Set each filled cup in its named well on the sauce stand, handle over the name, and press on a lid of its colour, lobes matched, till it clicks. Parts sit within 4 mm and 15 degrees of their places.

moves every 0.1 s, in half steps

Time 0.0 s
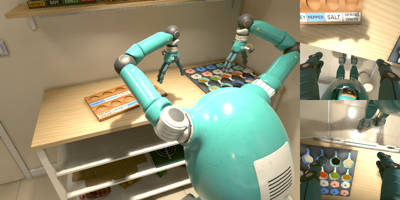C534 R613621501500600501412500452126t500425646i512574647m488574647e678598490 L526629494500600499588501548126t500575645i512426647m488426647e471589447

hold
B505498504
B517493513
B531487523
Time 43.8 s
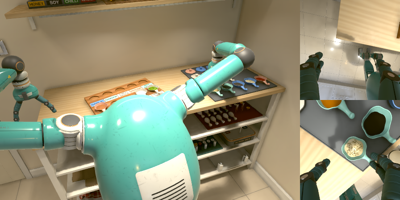C534 R597663532500600500588500452098t500442646i512557646m488557647e600590457 L370633423500600500590501544126t500575645i512426647m488426647e353598354

R525520507
R510514502
hold
hold
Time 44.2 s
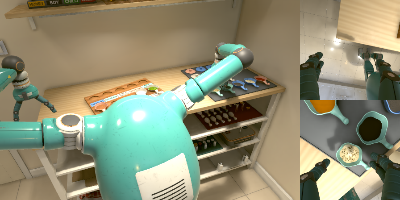C534 R601666532500600500587500451098t500442646i512557646m488557647e599591459 L370633423500600500590501544126t500575645i512426647m488426647e353598354

hold
hold
R500510502t500507500i500495500m500495500
R499520504500498500500
R499528504i500495500m500495500
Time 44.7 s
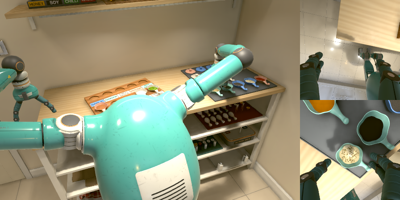C534 R601668533500600500588500452090t500446646i512554646m488554647e599591459 L370633423500600500590501544126t500575645i512426647m488426647e353598354

R500532502t500502500i500495500m500495500
R500528502i500494500m500495500
R500520500t500501500m500495500
R500510500t500502500i500495500m500495500
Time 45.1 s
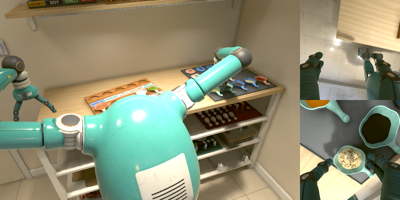C534 R601673533500600500588500452084t500448646i512549646m488549646e599592461 L370633423500600500590501544126t500575645i512426647m488426647e353598354

R500504500t500503500i500495500m500495500
Rt500504500i500495500m500495500
Rt500504500i500495500m500495500
Rt500504500i500495500m500495500
Rt500499500i500499500m500495500
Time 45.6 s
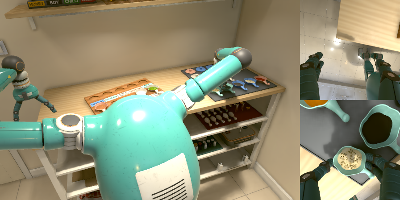C534 R601674533500600500588500452073t500452646i512542646m488542647e599592461 L370633423500600500590501544126t500575645i512426647m488426647e353598354

Rt500500499m500499500
Rt500504500i500497500m500498500
Rt500509500i500494500m500496500
Ri500495500
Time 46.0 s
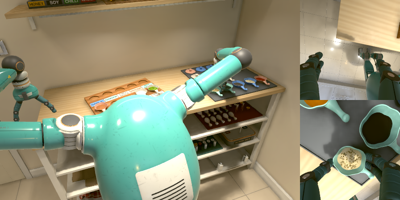C534 R601674533500600500588500452071t500453645i512542647m488541647e599592461 L370633423500600500590501544126t500575645i512426647m488426647e353598354

R500496500t500508500i500494500m500494500
R500480500i500493500
R496460499
R480440500
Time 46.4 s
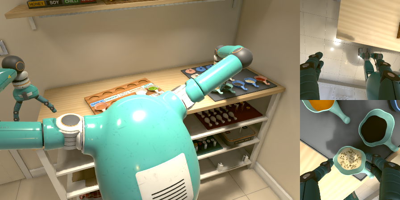C534 R600668533500600500588500452071t500453645i512542647m488541647e599591460 L370633423500600500590501544126t500575645i512426647m488426647e353598354

R455434499500498502500
R416458499500496502500e500500498
R382484499498496500500e499508512
R365498500498496500500e496512528
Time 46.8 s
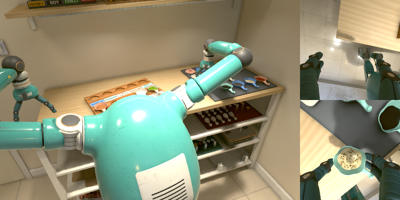C534 R580660533500600500589500454071t500453645i512541647m488541647e599591460 L370633423500600500590501544126t500575645i512426647m488426647e353598354

R365500500500496500500e492516539
R365502500500494500500
R367502499498494502500
R367500499498496502500
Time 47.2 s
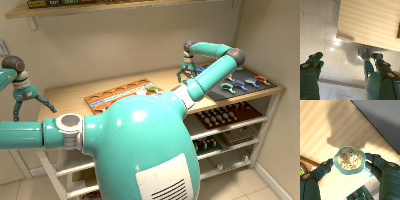C534 R550660533500600500591500458071t500453645i512541647m488541647e596596471 L370633423500600500590501544126t500575645i512426647m488426647e353598354

R365500500500494502500
R367500501500494500500
R365500500500494500500e438546591
R367500501500494500500e424540588
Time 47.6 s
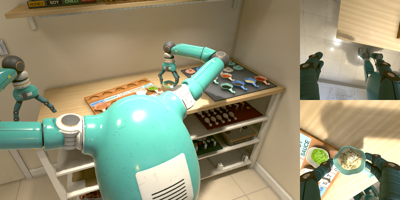C534 R525660533500600500592500461071t500453645i512541647m488541647e586606489 L370633423499600500590501544126t500575645i512426647m488426647e353598354

R367500501500494502500e413540584
R367502501500494502500e402540577
R367500501500494500500e394532567
R365500500500494500500e386524558
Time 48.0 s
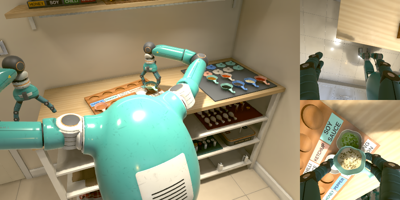C534 R492660533500600500594500466071t500453645i512541647m488541647e565614507 L370633423499600499590501544126t500575645i512426647m488426647e353598354

R365500500500494500500e380518546
R365502500500494500500e374510535
R363500500502494502500
R365498500502496502500
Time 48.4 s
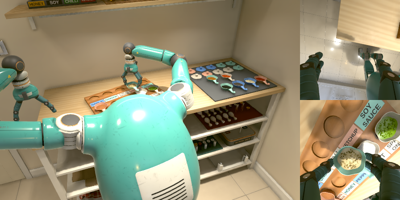C534 R462660533500600500595500470071t500453645i512541647m488541647e537617515 L370633423499600500590501544126t500575645i512426647m488426647e353597354

R367500501502496500500
R367498501502494500500
R373500502
R391500502502496502500
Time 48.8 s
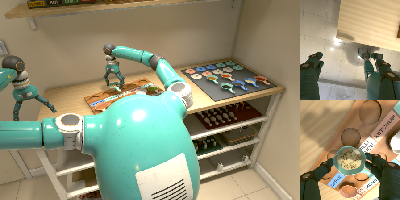C534 R434660533501600500596500473071t500453645i512541647m488541647e508616512 L370633423499600499590501544126t500575645i512426647m488426647e353597354

R410502499
R438506501
R463510502
R485508503
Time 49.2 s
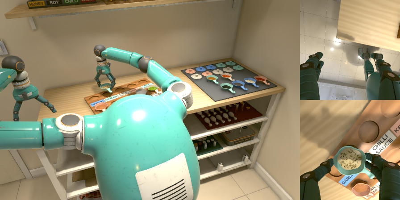C534 R422662533500600501596500474071t500453645i512541647m488541647e492615506 L370633423500600500590501544126t500575645i512426647m488426647e353597354

hold
R500500500
hold
hold
R500510498
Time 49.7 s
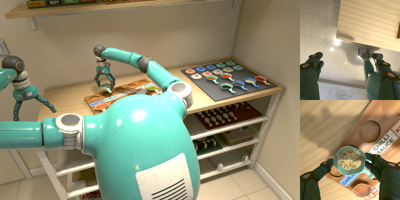C534 R422662533500600501596501474071t500453645i512541647m488541647e492615506 L370633423500600500590501544126t500575645i512426647m488426647e353597354

R503520496500498500500
R504528499
R504530499502498500500
R502530498
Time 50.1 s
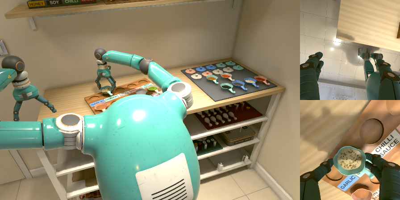C534 R423667532499600502597501475071t500453645i512541647m488541647e494618507 L370633423500600500590501544126t500575645i512426647m488426647e353597354

R500526500
R500520500
R500514500
hold
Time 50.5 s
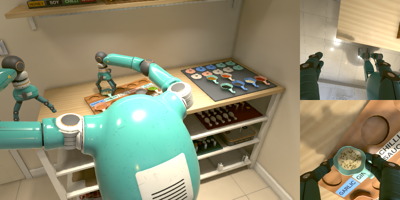C534 R423672532499600502597501475071t500453645i512541647m488541647e494621507 L370633423500600500590501544126t500575645i512426647m488426647e353597354

hold
hold
Rt500504500i500497500m500497500
Rt500500499i500499500m500499500
R500498500t500498500i500502500m500502500
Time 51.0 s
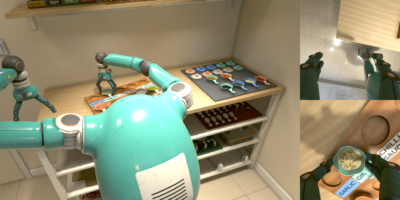C534 R423672532499600502597501475072t500452645i512542647m488541647e494621507 L370633423500600500590501544126t500575645i512426647m488426647e353597354

Rt500497500i500503500m500503500
Rt500497501i500504500m500505500
R500500500t500493500i500510500m500511500
Rt500491500i500513500m500514500
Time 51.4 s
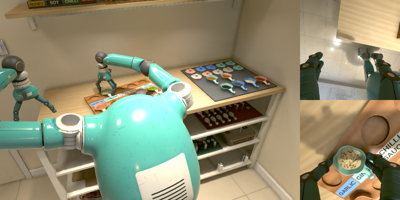C534 R423672532499600502597501475084t500447646i512548647m488548647e494621507 L370633423500600500590501544126t500575645i512426647m488426647e353597354

R500486500t500494500
R502466500
R520454504500502498500t500499500
R547454508
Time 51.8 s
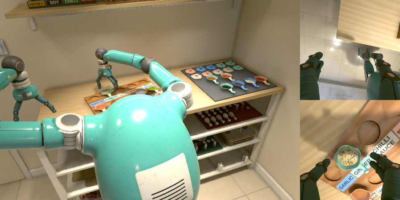C534 R426664533500600502597501474097t500442646i512557647m488557647e495617507 L370633423500600500590501544126t500575645i512426647m488426647e353597354

R581470515498502500500
R610490521498504500500
R624500522498506500500
R626500523500506500500
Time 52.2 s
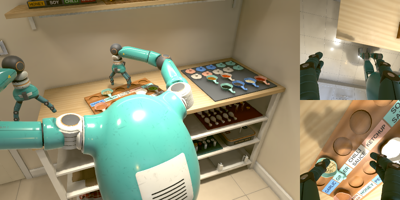C534 R449662537500600502596501471098t500442646i512557647m488557647e517617514 L370633423500600500590500544126t500575645i512426647m488426647e353597354

R626500523500506500500
R626502523498506500500
R626502525498508500500
R626500525498508500500
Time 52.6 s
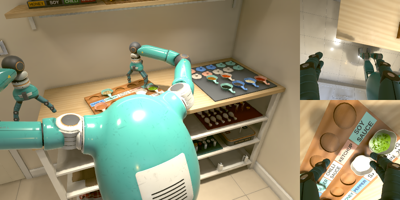C534 R477662543499600502594501466098t500442646i512557647m488557647e543617514 L370633423500600500590500544126t500575645i512426647m488426647e353597354

R626500525498508500500
R624500522498508500500
R624500524500508498500
R626500525500508498500
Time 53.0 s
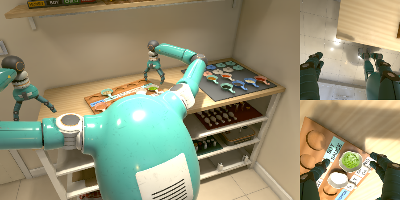C534 R504662548500600501592501460098t500442646i512557647m488557647e564615507 L370633423500600500590500544126t500575645i512426647m488426647e353597354

R624500524500506500500
R624498524500508500500
R626498525500508500500
R626500525500508500500
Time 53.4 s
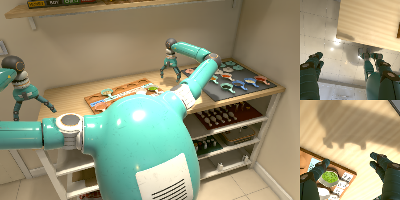C534 R532662553499600501589501455098t500442646i512557647m488557647e580611497 L370633423500600500590500544126t500575645i512426647m488426647e353597354

R624500524500508500500
R626500525500508500500
R626500525500506500500
R626500525500506498500
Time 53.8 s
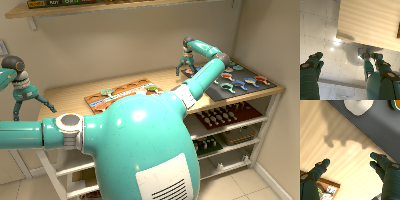C534 R559662559499600500587501451098t500442646i512557647m488557647e587608489 L370633423500600500590500544126t500575645i512426647m488426647e353597354

R621500526500506498500
R617500525500506500500
R602504520
R583510515500502498500
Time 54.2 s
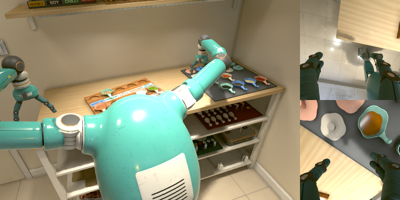C534 R583663563499600499585501448098t500442646i512557647m488557647e588608488 L370633423500600500590501544126t500575645i512426647m488426647e353597354

R555516512
R531520507502502498500
R512514502
R504504501
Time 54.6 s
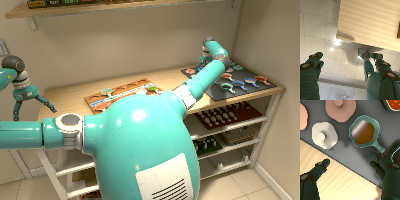C534 R589666564500600500585501447098t500442646i512557647m488557647e588610489 L370633423500600500590501544126t500575645i512426647m488426647e353597354

hold
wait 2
R492484500
R485470503498502500500
R477476503498504500500
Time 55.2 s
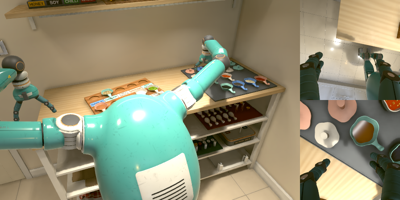C534 R588663565500600500584500446098t500442646i512557647m488557647e587610490 L370633423500600500590501544126t500575645i512426647m488426647e353597354

R471492504
R479498502500502500500
R494500501
hold
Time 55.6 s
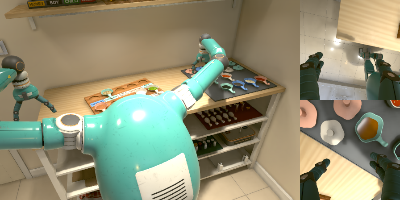C534 R584661565500600500583500445098t500442646i512557647m488557647e586610490 L370633423500600500590501544126t500575645i512426647m488426647e353597354

hold
hold
B499495500
B499488500
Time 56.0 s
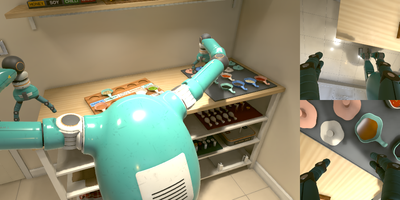C534 R584661565500600500583500445098t500442646i512557647m488557647e587610491 L371633423500600500590500544126t500575645i512426647m488426647e353597354

B498480500
B497474500
B496470499
B497469499
